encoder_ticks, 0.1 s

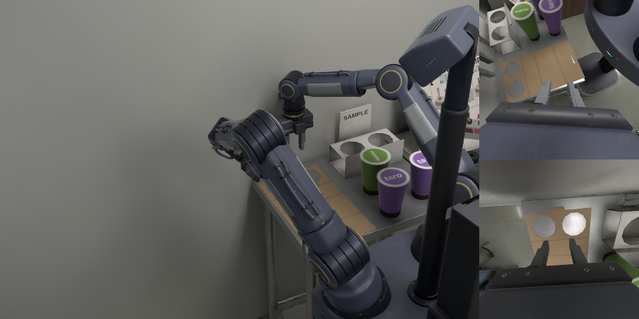R joints -14 59 13 55 -31 77 37, 604 -37 138, -1 0 -100, -10 -100 0, 40. L joints 2 25 0 96 18 72 52, 427 128 204, -20 -60 -77, -87 47 -13, 32. Torso joints 498. Base. Camera -767 860 1283, 72 -37 -58, -50 -87 -6
1892,2725,2201,2668,1697,2923,2468,40,2071,2336,2053,3145,2250,2866,2639,32,498,0,0,2048

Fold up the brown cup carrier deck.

1892,2725,2201,2668,1697,2923,2468,40,2078,2372,2063,3202,2360,2764,2687,32,498,0,0,2048
